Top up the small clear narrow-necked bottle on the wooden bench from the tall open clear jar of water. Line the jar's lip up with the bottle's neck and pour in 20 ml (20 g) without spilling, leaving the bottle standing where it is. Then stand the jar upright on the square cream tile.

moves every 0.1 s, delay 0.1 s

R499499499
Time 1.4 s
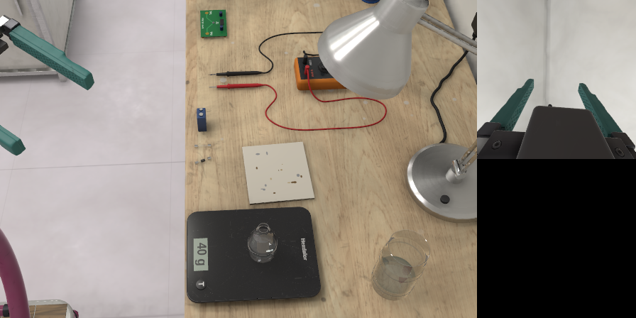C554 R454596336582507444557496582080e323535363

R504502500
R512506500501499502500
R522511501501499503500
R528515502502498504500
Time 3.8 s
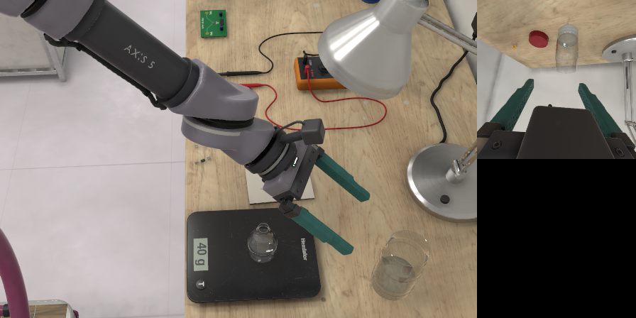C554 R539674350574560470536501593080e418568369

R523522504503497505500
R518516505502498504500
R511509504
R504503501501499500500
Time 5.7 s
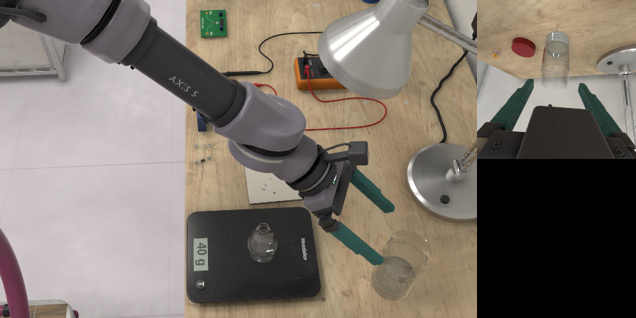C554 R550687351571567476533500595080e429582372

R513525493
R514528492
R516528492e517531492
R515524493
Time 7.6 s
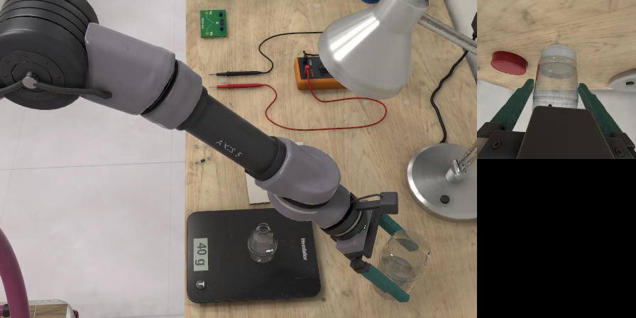C554 R563707346571566476532500595080e441605368

R499499499500500500460
R499498500500500500460
R499498500500500500490
R498498499500500500490
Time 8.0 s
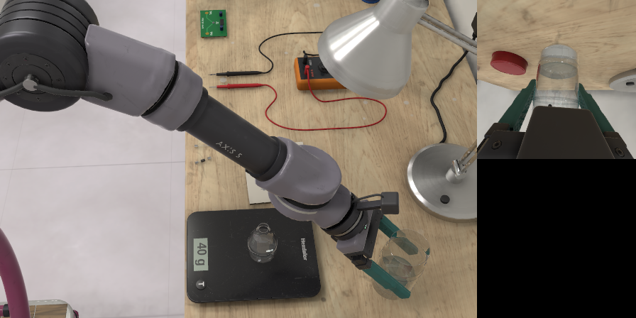C554 R563707346570567476532500595067e441605368

R497495499500500500490
R496490499
R494483500500499500500
R491479499500496500500
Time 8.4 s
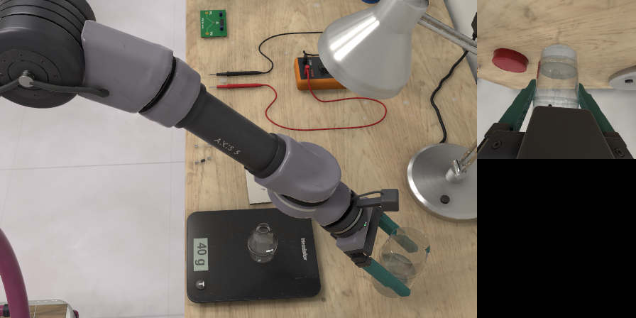C554 R563705346570567476532500595067e441604367

R489477500500492501500
R487481500499489502500
R487485501497487503500e492484505
R486488501496485505500e494489518
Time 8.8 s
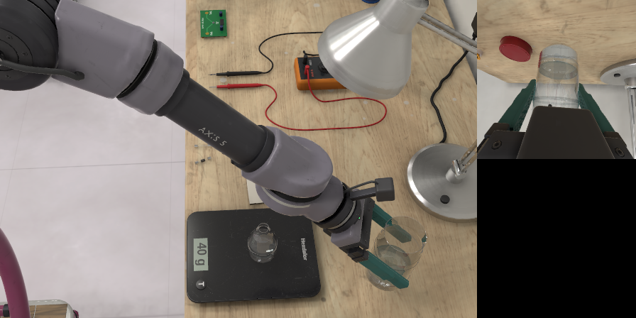C554 R559697346572568484520502598067e437595366

R485490501495484506500e494490514
R485492498494484506500
R486494499493484506500
R487495500492484505500
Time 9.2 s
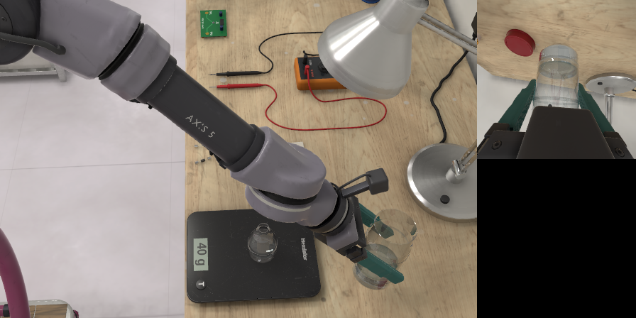C554 R553693347568573495496511599067e434589369

R487496501492484505500
R488496499492484505500
R488496500492484504500
R488497500491484503500
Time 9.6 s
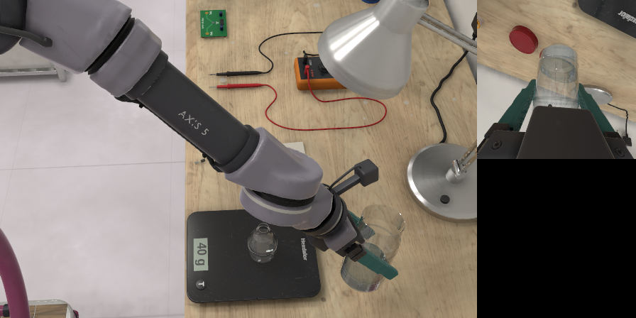C554 R548692347563578501471522593067e432586369

R488498499491484503500
R488499499491484503500
R488498499490485502500
R488498499490485501500
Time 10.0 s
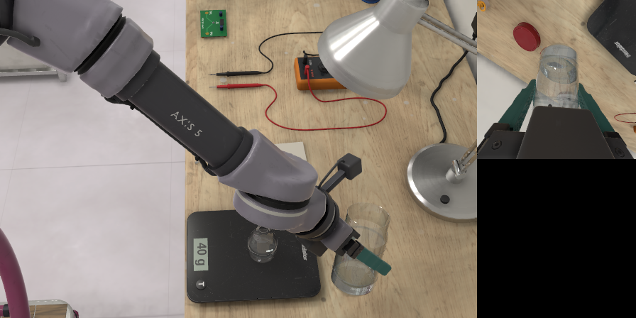C554 R543692347559581505449533579067e430584367

R488499499490485501500
R488500498490484501500
R488500500490484500500e495494488
R488500498490485499500
